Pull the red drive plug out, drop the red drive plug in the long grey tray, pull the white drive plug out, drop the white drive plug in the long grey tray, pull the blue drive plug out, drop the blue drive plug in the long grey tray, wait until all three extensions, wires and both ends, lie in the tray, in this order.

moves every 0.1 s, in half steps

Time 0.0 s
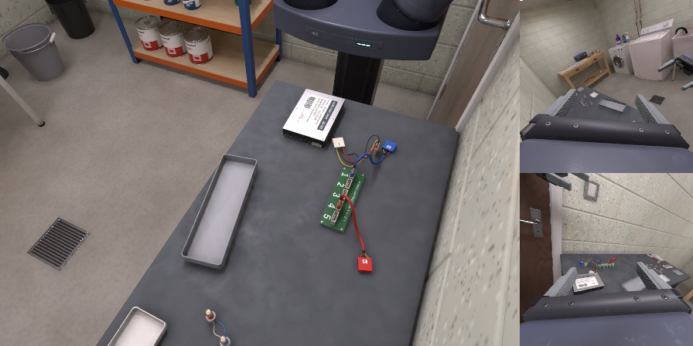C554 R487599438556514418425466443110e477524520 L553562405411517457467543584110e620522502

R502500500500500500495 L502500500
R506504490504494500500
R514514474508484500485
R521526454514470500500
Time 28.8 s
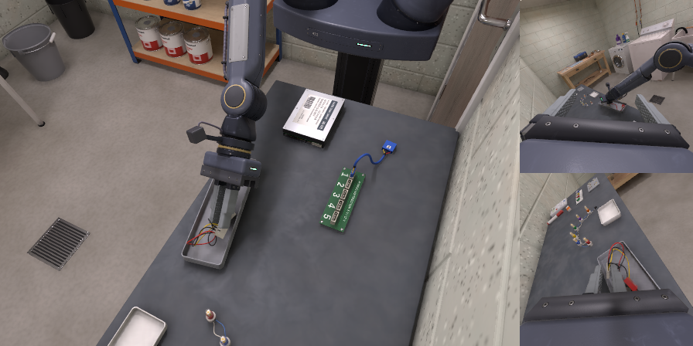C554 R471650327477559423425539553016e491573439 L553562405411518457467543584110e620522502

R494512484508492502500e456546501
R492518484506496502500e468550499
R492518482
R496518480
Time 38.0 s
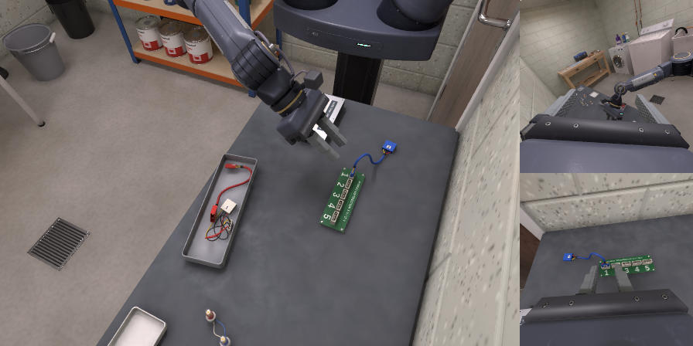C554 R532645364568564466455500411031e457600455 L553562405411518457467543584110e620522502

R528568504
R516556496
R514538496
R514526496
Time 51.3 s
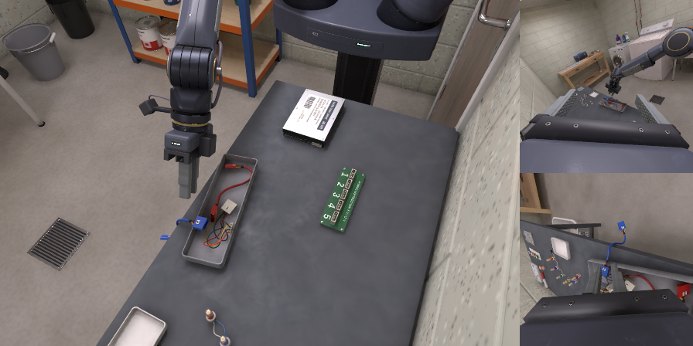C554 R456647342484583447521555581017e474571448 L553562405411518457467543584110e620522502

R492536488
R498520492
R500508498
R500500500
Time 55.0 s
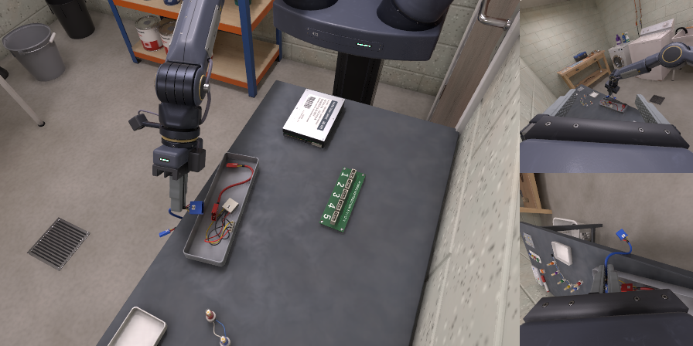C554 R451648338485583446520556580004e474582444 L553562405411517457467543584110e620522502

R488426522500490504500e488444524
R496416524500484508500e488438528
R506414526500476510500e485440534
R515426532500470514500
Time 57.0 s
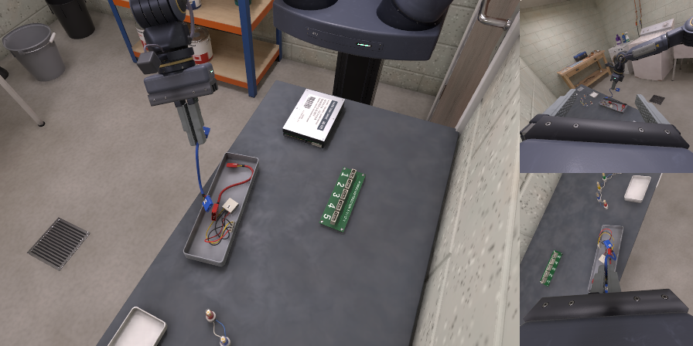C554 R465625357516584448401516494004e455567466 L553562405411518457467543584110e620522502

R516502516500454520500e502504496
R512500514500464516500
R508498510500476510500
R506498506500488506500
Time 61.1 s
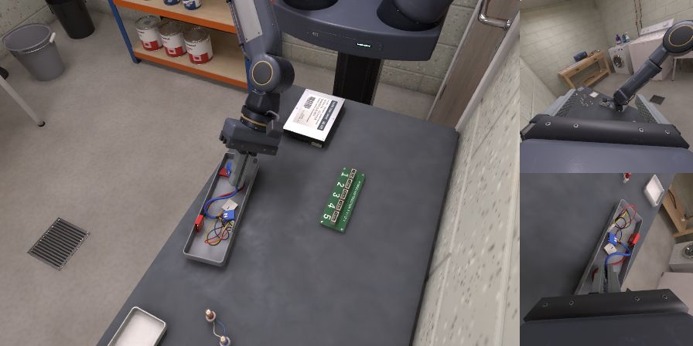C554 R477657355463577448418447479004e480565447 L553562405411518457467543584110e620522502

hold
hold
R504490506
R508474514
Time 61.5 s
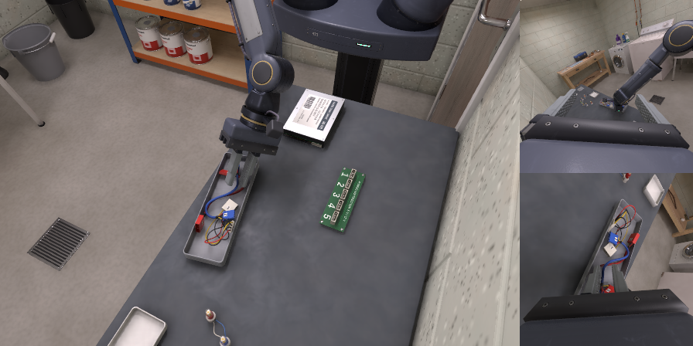C554 R478657356463577448418447479020e480565447 L553562405411518457467543584110e620522502

R512458520
R514448520
R512434514500500500512
R506420506
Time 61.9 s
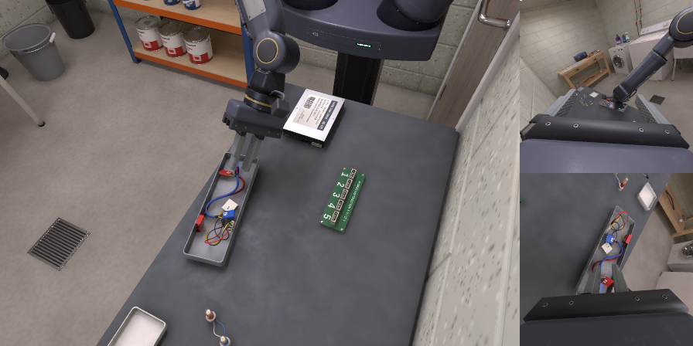C554 R480646359464577448418447480020e480557451 L553562405411517457467543584110e620522502

R504410502500500500521
R504408502
R504422502500500500505
R502442502
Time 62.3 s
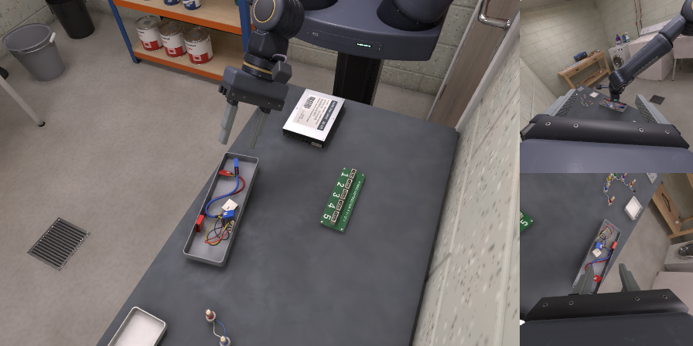C554 R481628359464577447418447479046e480549457 L553562405411517457467543584110e620522502

R500466502
R500480500
hold
hold
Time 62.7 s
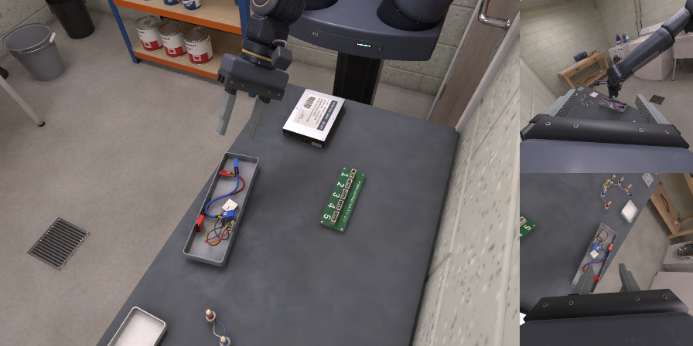C554 R481623359464577447418447480046e480548459 L553562405411518457467543584110e620522502

hold
hold
hold
hold
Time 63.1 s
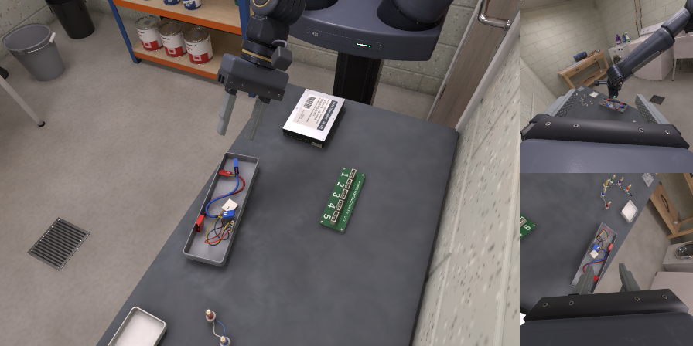C554 R481623359464577447418447480046e480548459 L553562405411518457467543584110e620522502

hold
hold
hold
hold
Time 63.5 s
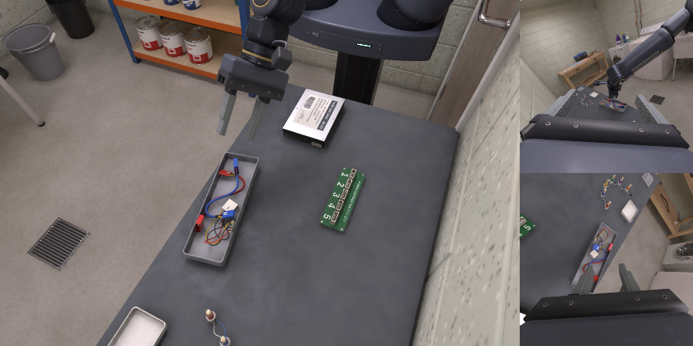C554 R481623359464577448418447480046e480548459 L553562405411518457467543584110e620522502

hold
hold
hold
hold
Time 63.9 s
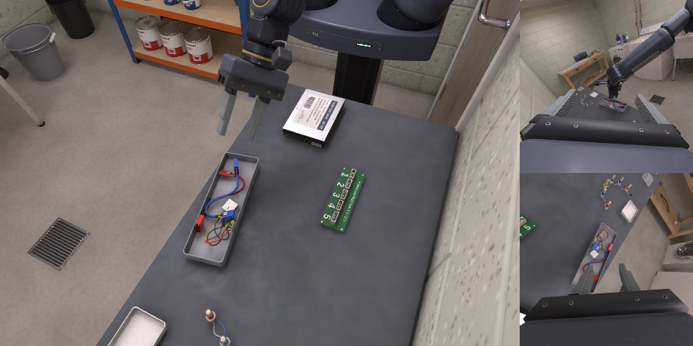C554 R481623359464577447418447480046e480548459 L553562405411518457467543584110e620522502

hold
hold
hold
hold
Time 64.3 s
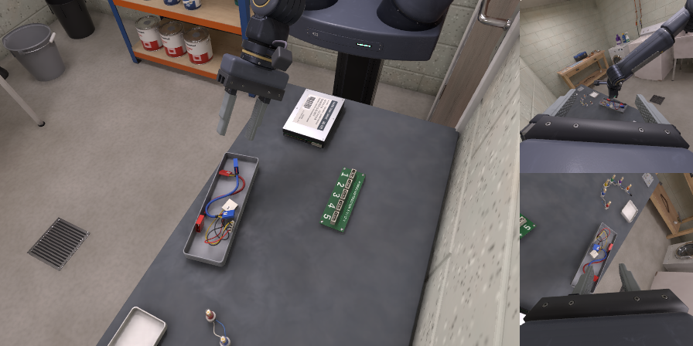C554 R481623359464577447418447480046e480548459 L553562405411518457467543584110e620522502

done
